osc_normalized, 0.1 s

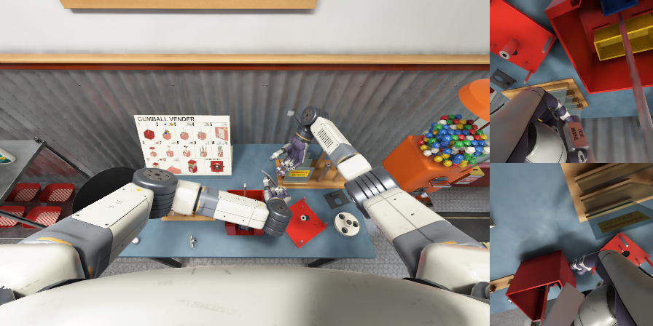R 541 -122 225, -54 77 -32, 4 -36 -93, 96, tips 15 -11 123, 23 105 125, 6 105 125, -10 40 66, -21 39 59. L 474 -91 207, 98 15 -15, 7 45 89, 23, tips 15 -21 124, 15 -72 125, 6 -45 63, -10 -42 56, -22 -42 51. Base. Head 0 56. Camera 122 0 866, 56 0 -83, 0 -100 0

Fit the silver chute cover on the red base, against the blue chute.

[-0.069, -0.033, 0.000, -0.040, -0.057, 0.067, -1.00, 0.000, 0.000, 0.000, 0.000, 0.000, 0.000, 0.000, 0.000, 0.000, 0.000, 0.000, 0.000, 0.000, 0.000, 0.000, -0.069, -0.011, -0.007, -0.061, 0.090, 0.054, 0.83, 0.000, 0.000, 0.000, 0.000, 0.000, 0.000, 0.000, 0.000, 0.000, 0.000, 0.000, 0.000, 0.000, 0.000, 0.000, 0.000, 0.000, 0.000, 0.000, 0.000]
